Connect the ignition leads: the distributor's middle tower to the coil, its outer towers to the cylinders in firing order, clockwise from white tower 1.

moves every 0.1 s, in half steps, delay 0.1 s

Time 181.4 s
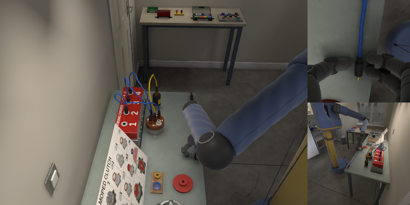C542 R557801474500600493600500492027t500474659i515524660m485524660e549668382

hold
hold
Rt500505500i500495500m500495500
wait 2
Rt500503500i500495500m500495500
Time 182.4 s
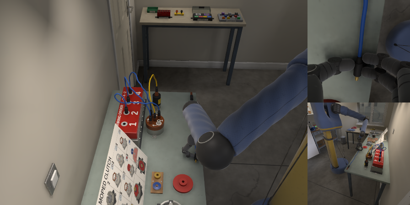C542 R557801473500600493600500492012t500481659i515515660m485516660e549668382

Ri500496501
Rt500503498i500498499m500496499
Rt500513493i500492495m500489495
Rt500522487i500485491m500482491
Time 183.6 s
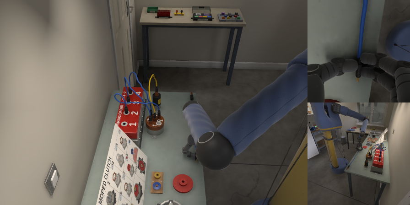C542 R557801473500600493600500492003t500487656i515511659m485514660e549668382

R502454501504498501500
R499432502512496503500t500520488i500482490m500481489
R499410504520492503500
R496390507530488504500
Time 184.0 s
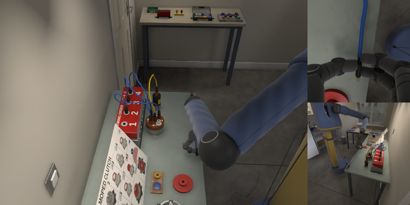C542 R556787474498600501600502496002t500488656i515512660m485514660e553659373

R491378512534484503500
R485376519535482501500t500520487i500481488m500480488
R478380529535482501500
R471384540533480501500e557468443
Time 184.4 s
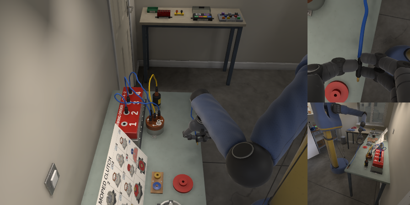C542 R553760479495596526600503509002t500488656i515512660m485514660e568649353

R464390548533480501500e547478457
R457400559535478501500e542502468
R447416567536474505500
R436438576539472510500
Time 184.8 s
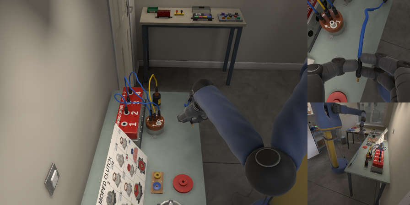C542 R543739492487588547596500527002t500488656i515512660m485514660e575647347

R431468579541470515500e546600492
R430504574542470520500e543592495
R435526565542472522500e539584500
R446538548538476521500e545590502
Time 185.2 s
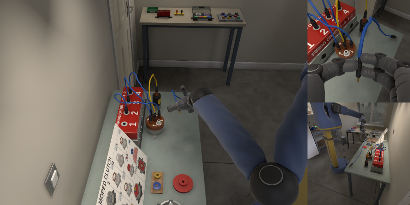C542 R527737509466568565588500547002t500488656i515512660m485514660e581663346

R456542532532480519500e547592504
R462546527531480517500e546600512
R465546524530480518500e563624521
R470546521530482520500
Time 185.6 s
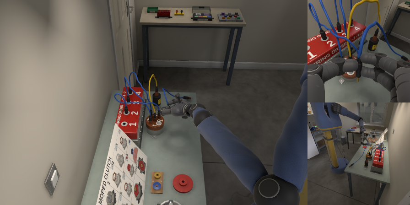C542 R517746516449548572581498558002t500488656i515512660m485514660e591684349

R474546520527482522500
R474546518527480522500
R474544518527478524500
R476542519524476527500
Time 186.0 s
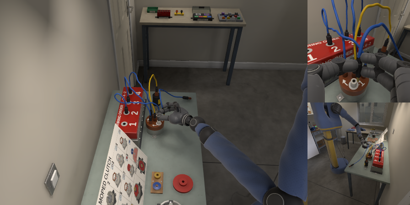C542 R510755520434524571573497568002t500488656i515512660m485514660e609713359

R483540518520476526500
R488530515517480521500
R493520511512484516500e529558555
R498510506e510530532
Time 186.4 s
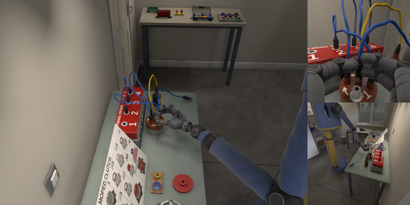C542 R505761522423504563563499578003t500488656i515512660m485514660e620731373

hold
hold
hold
hold
